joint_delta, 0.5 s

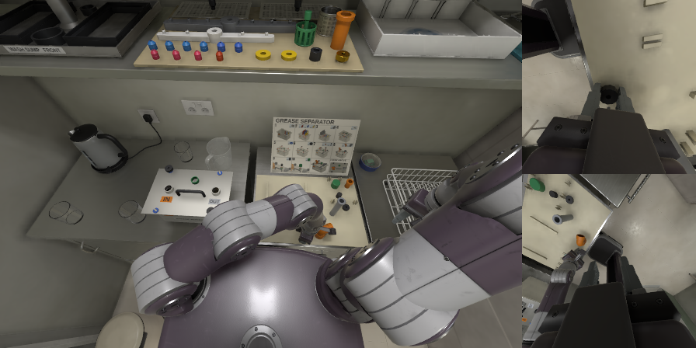R joints 53 -12 31 119 0 43 -8, 218 -397 356, 0 0 -100, -70 -71 0, 42. L joints -59 70 28 60 0 21 128, 286 -183 -6, 0 0 -100, 94 -35 0, 31. Torso joints 939. Base. Camera 12 -1 902, 56 2 -83, 3 -100 0

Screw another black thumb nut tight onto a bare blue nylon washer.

R500499500501500500501500 L510366534607500492521469 B500500500
